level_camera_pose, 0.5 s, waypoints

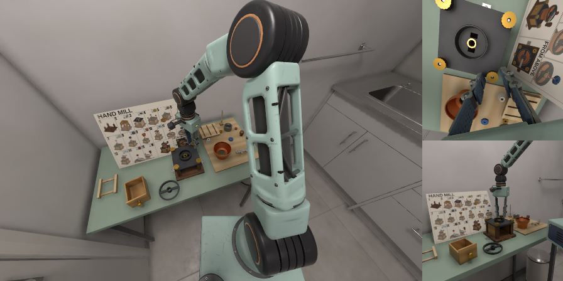R -97 571 462, 0 100 1, -76 0 65, 36. Base. Camera 690, 0 77 64, 100 0 0
R476643366500600501424500565036 B500500500

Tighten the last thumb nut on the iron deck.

R476643365500600500407500463036
